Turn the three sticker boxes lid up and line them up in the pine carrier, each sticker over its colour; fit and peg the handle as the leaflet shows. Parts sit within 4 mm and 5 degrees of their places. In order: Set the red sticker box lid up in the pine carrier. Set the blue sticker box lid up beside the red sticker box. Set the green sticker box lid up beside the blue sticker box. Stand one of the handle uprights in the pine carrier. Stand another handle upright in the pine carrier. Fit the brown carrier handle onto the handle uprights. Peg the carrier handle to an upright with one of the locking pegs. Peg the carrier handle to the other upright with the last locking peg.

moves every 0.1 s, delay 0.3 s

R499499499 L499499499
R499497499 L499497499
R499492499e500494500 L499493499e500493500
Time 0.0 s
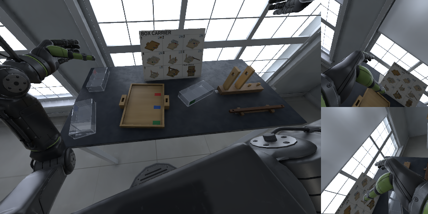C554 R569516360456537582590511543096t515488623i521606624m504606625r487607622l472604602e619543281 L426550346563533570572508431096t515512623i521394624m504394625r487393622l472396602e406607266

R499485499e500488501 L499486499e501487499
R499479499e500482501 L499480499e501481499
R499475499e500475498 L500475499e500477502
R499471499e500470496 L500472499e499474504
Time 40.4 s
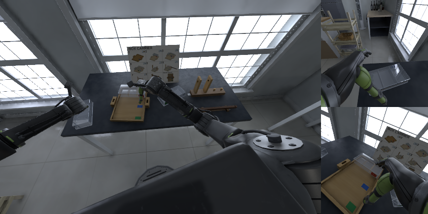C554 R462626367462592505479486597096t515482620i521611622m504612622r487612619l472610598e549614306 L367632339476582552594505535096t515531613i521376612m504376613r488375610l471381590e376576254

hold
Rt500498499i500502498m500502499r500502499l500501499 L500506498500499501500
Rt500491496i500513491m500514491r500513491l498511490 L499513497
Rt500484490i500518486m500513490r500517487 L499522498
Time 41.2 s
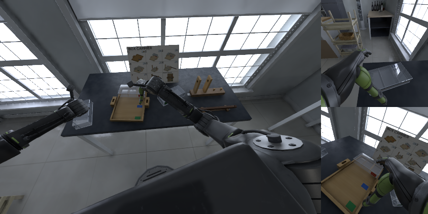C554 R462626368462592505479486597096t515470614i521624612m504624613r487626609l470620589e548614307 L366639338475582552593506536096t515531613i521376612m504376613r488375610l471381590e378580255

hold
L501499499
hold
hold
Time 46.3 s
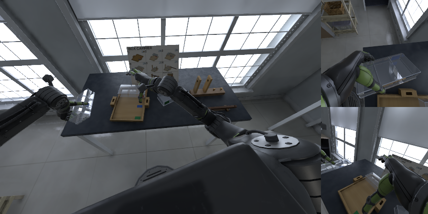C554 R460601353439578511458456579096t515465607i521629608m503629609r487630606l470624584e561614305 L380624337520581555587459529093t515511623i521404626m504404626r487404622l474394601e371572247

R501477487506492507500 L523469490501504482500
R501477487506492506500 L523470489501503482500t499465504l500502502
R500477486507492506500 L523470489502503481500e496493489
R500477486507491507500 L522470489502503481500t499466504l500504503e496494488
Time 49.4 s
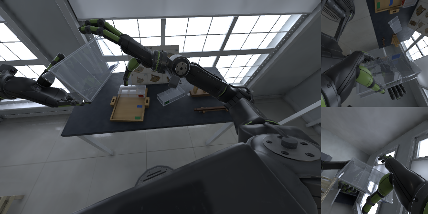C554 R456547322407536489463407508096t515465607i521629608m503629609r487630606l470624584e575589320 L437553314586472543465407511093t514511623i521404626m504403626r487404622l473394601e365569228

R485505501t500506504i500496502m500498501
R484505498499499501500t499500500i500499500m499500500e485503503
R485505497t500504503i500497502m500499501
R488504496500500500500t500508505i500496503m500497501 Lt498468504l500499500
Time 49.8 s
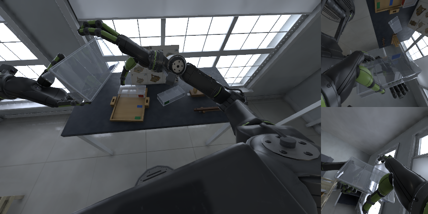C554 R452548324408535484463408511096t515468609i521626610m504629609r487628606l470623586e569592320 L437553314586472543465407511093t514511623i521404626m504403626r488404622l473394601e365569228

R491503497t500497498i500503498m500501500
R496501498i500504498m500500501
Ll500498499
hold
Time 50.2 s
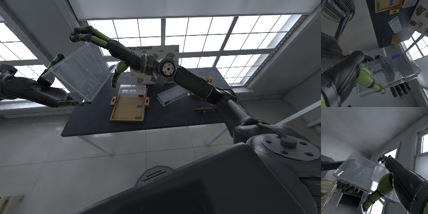C554 R446551323408535482463408511096t515472613i521622612m504627610r487628607l470623586e564593322 L437553313586472543465407511093t514511623i521404626m504403626r488404622l473394601e365569228

hold
Ll499504503
Rt500502503i500495504m500495504r500496504l502495505
Rt500504504
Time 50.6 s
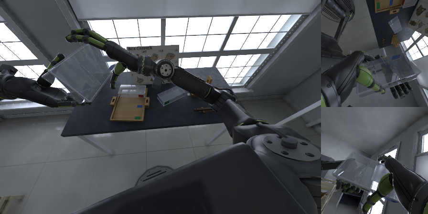C554 R444552323408535482463408511096t515467609i521626610m504627611r487628607l470623586e563593322 L437553314586472543465407511093t514511623i521404626m504403626r488403622l473392600e365569228

Ri500495504m500495504r500496504
Rt500503502i500495504m500495504r500495504l501497503
Ri500495504m500495504r500495504
Rt500502502i500495504m500495504r500494504l500497503
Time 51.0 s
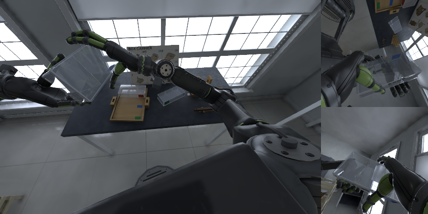C554 R444552323408535482463408511096t515470612i521622614m504623614r487624610l471618591e563593322 L437553314586472543465407511093t514511623i521404626m504403626r488404622l472394601e365569228

Rt500503502i500494504m500495504r500495504l500496503
Rt500504502i500493504m500495503r500495503l500496504 Li499522501m500512500r500507501l501500500
Rt500504502m500494503r500495503l500496503
R501499498t500504502i500499500m500494503r500494503l500496504
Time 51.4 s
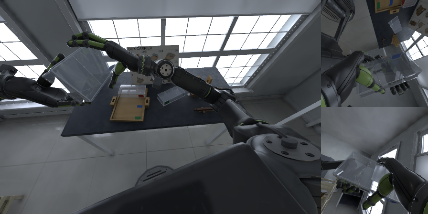C554 R444552323408535482463408511096t515473615i521616618m504617619r488618615l472616593e563593322 L437553314586472543465407511093t514511623i521404626m504403626r488403622l472395602e365569228

Rt500504503m500495503r500495503l500495504 Lt499469504i500522501m500511500r500506501l499502502
Rt500504502m500495502r500495503l500501500
Rt500504502m500495501r500495502
Rt500506503m500495501r500495501 Lt498470504r501505500l500499499
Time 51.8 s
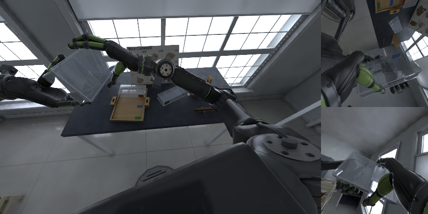C554 R444551323408535483463408511096t515478617i521613620m504610623r488611619l472612597e563593322 L437553313586472543465407511092t514511623i520403626m504403626r487403622l473395601e365569228

Ri500501500m500494501r500501500
Rt500504503m500495500r500501500
Rt500504502m500501500r500501500 Lt497470504i500523501m501512500l500498499
Rt501502500i500497501m500499500r500499500l500493505
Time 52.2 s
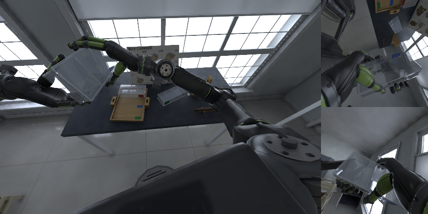C554 R444551323408535483463408511096t515484621i521613620m504604625r488607621l472612597e563593322 L437553313586472543465407511092t515511624i520403625m504403626r487403622l472396602e365569228

R501499499t501511502i500494502m500497500r500498501
Rt501516503i500491503m500493500r500497501
Rt500507502i500496502m500496501r500499500l501497502
Rm500495501r500499500
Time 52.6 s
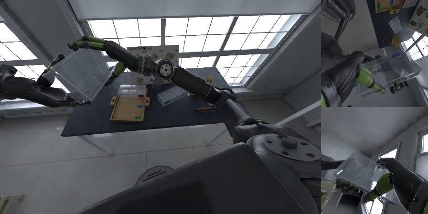C554 R444551323408535483463408511096t515486622i521612620m504603625r487609621l472610599e563593322 L437553313586472543465407511093t515511623i520403625m504403626r487403622l472394601e365569228

Rt499505501i500497501r500497501
Rt499508502i500495502
Rt500510502i500495502m500494500
Lt496471504l500501500
Rt500512502i500493502m500493500
Lt497478504i500518502m500509500r501504500
Rt500513502i500492502m501492500r500497501 Lt499493502i500506501m500503500r500501500l500499500
Lt500501500i500499500m500499500r500499500l500498499
Lt500502498i500497500m500497500r500497500l500496498
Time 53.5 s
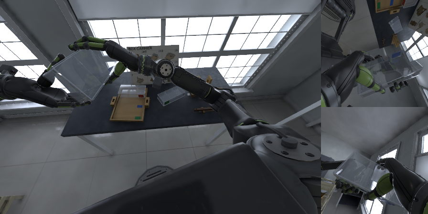C554 R444551323408535483463408511096t515491623i521609622m504601626r487606622l472608600e563593322 L437553313586472543464407511093t515511623i520403625m504403626r487403622l472395601e365569228

Rt498511502m500490501l500498501 Lt499504497i500497500m500495500r500495500l500495496
Lt500506496i501491497m500489498r500490499l500498498
L502499499500500500500t500502499i501491497m500491498l500502501
Rt496513502m501491500l500501499 Lt500498502i501494498m500495499r500494499
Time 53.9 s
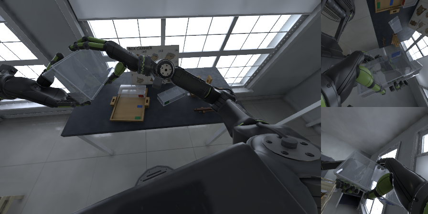C554 R444552323408535482463408511096t516493623i521609622m504602625r487606622l472608600e563593322 L437553313586472543464407511096t515513623i520400625m504401626r487402622l472393600e365569228

Li500499500r500498499l499499499
Lt500498501
hold
Rt495513502r501498501l499502499 Li500501500
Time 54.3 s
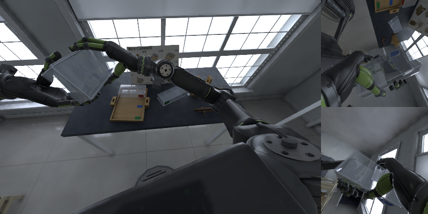C554 R444552323408535482463408511096t516491623i521608622m503602626r487605622l472605601e563593322 L437553314586472543464407511096t515516621i521390622m504391624r487392621l473395601e365569228

hold
Rm501490500l499503498
hold
Rt499513502m501490500l500496502
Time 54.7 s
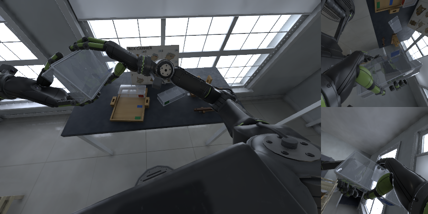C554 R444552323408535482463408511096t514491623i521608622m504602626r488606622l472607601e563593322 L437553314586472543464407511096t515514622i521392623m504391625r487391620l473395602e365569228

hold
R505497499 L497501500
R512494498 L490504500
R514497500498502499500 L484507501501501501500
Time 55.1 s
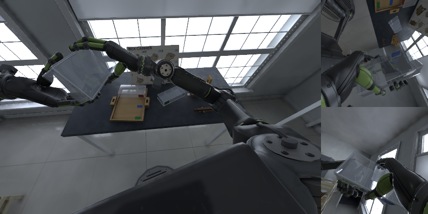C554 R444552323408535482463408511096t513491623i521608622m504602626r488606622l472607601e563593322 L437553314586472543464407511096t515514622i521392623m504391625r487391620l473395602e365569228

R509507505496506496500e521481504 L480509502502502504500
R504515509495508495500e516486502 L479510503504502506500
R501519510494508494500i500492503l499499501 L482507503505503507500
R499521511493509494500 L486505502505503508500
